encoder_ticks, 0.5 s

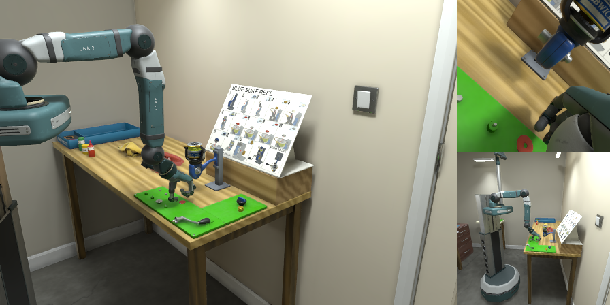R joints -28 76 107 -39 0, 472 236 819, 0 0 -100, 88 47 0, 20, tips 17 22 107, 17 71 107, 6 43 74. Torso joints 852. Base. Camera 419 -990 1391, 17 94 -30, 98 -18 0
1730,2909,3262,1602,2049,20,17,22,107,17,71,107,6,43,74,852,0,0,2048

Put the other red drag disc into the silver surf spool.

1730,2936,3234,1602,2049,19,17,23,107,17,70,107,6,43,73,852,0,0,2048
